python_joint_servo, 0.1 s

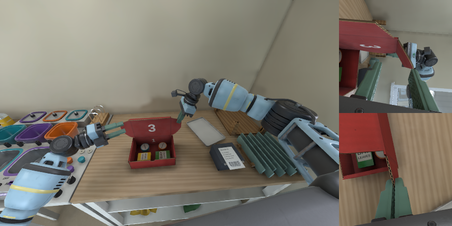R joints 92 35 -80 79 98 -78 -42, 547 -155 1045, 3 37 -93, 100 -10 0, 2. L joints 35 31 -20 96 111 -52 16, 515 129 1075, 33 -94 -3, -14 -8 99, 43. Torso joints 511. Base. Camera 105 -16 1449, 78 -15 -61, -19 -98 0
right.servo_j([1.598, 0.618, -1.400, 1.385, 1.702, -1.359, -0.739])
right.gripper.move(0.002)
left.servo_j([0.611, 0.549, -0.356, 1.669, 1.942, -0.914, 0.284])
left.gripper.move(0.043)
torso.move(0.511)
base.move(0.000, 0.000, 0.000)

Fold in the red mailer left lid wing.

right.servo_j([1.596, 0.618, -1.399, 1.383, 1.706, -1.359, -0.742])
right.gripper.move(0.000)
left.servo_j([0.839, 0.627, -0.453, 1.549, 1.946, -1.182, 0.355])
